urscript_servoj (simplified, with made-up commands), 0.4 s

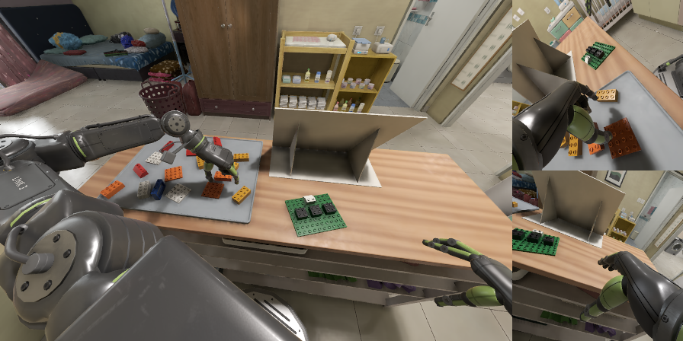R joints -13 57 12 132 -110 53 -166, 390 -241 73, 15 39 -91, 91 31 29, 96, tips 15 -12 123, 21 106 124, 4 106 125, -13 107 122, -28 104 102. L joints 110 97 -116 119 113 -60 -48, 332 336 70, -1 -2 -100, -45 89 -1, 49, tips 15 -3 125, 15 -91 125, 6 -44 74, -10 -40 66, -21 -39 60. Torso joints 340. Base. Head 33 47. Camera 86 45 508, 57 38 -73, 55 -84 0
right: servoj([-0.2238, 0.9965, 0.2160, 2.3067, -1.9167, 0.9243, -2.8997])
right: rq_move(0)
right: set_thumb([0.015, -0.012, 0.123])
right: set_index([0.021, 0.106, 0.124])
right: set_middle([0.004, 0.106, 0.125])
right: set_ring([-0.013, 0.107, 0.122])
right: set_little([-0.028, 0.104, 0.102])
left: servoj([1.9285, 1.6921, -2.0175, 2.0852, 1.9743, -1.0392, -0.8361])
left: rq_move(125)
left: set_thumb([0.015, -0.003, 0.125])
left: set_index([0.015, -0.091, 0.125])
left: set_middle([0.006, -0.044, 0.074])
left: set_ring([-0.010, -0.040, 0.066])
left: set_little([-0.021, -0.039, 0.060])
set_torso([0.340])
set_base([0.000, 0.000, 0.0000])
set_head([0.5821, 0.8186])

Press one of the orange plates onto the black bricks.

right: servoj([-0.2263, 0.9935, 0.2129, 2.3049, -1.9206, 0.9215, -2.9030])
left: servoj([1.9910, 1.7861, -2.0824, 2.0173, 1.9936, -1.1416, -1.0462])
left: rq_move(126)
left: set_thumb([0.015, -0.003, 0.124])
left: set_index([0.015, -0.090, 0.125])
left: set_little([-0.021, -0.039, 0.059])
set_torso([0.342])
set_base([0.000, 0.000, -0.0001])
